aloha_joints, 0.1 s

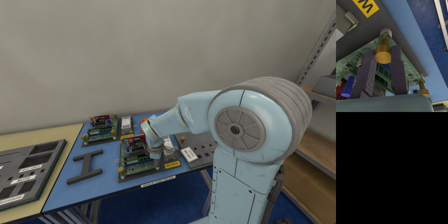R joints 13 5 34 129 -18 55 -61, 371 113 48, 0 1 -100, -94 35 0, 22. Torso joints 386. Camera 26 160 527, 82 -23 -53, -28 -96 0
[0.225, 0.083, 0.601, 2.246, -0.312, 0.965, -1.057, 0.30, 0.386]

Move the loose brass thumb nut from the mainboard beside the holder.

[0.234, 0.083, 0.611, 2.246, -0.314, 0.966, -1.196, 0.22, 0.386]
